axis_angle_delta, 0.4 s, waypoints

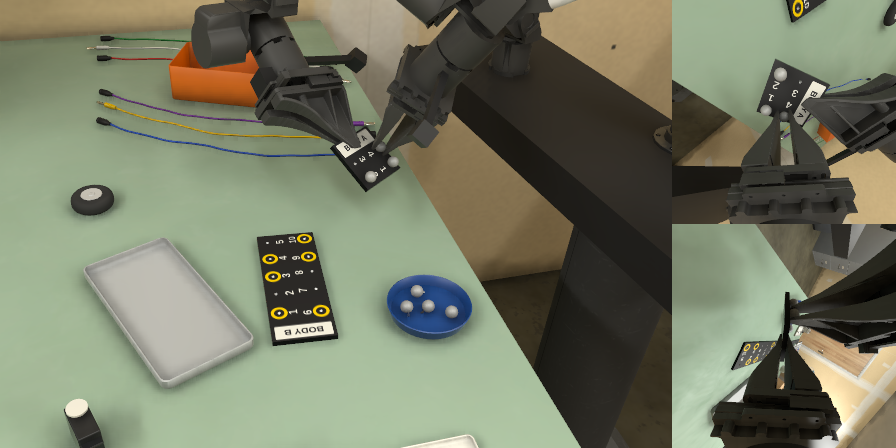R 450 -73 97, -14 84 -53, -29 47 83, 5. L 414 -57 95, 29 -48 -83, 77 -40 50, 13. Camera 776 644 563, -32 -73 -60, -93 38 3

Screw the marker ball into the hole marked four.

right position: 0.0 0.0 0.0; rotation: 0.23 -0.97 -0.09 0.1; gripper: 0.0
left position: 0.2 0.0 0.0; rotation: 0.29 -0.48 -0.82 22.0; gripper: 1.1
